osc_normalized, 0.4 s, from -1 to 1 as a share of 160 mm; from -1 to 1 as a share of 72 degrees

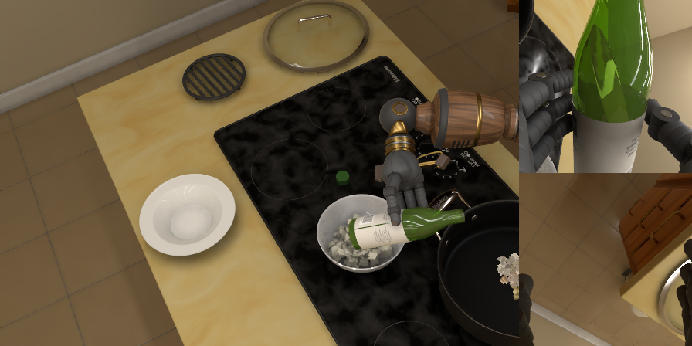R 699 -236 1114, 0 0 -100, 0 100 0, 126, tips 0 -75 145, 23 74 147, 0 74 147, -23 74 147. L 504 740 1119, -26 94 -23, 35 31 88, 54, tips 0 39 144, 23 -33 146, 0 -33 146, -23 -33 147. Camera 374 1455 2244, 31 -54 -79, -93 -33 -14

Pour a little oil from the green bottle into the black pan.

[0.000, 0.000, 0.000, 0.000, 0.000, 0.000, -1.00, 0.000, 0.000, 0.000, 0.000, 0.000, 0.000, 0.000, 0.000, 0.000, 0.000, 0.000, 0.000, -0.117, 0.135, -0.031, 0.006, -0.054, 0.010, 0.38, 0.000, 0.000, 0.000, 0.000, 0.000, 0.000, 0.000, 0.000, 0.000, 0.000, 0.000, 0.000]
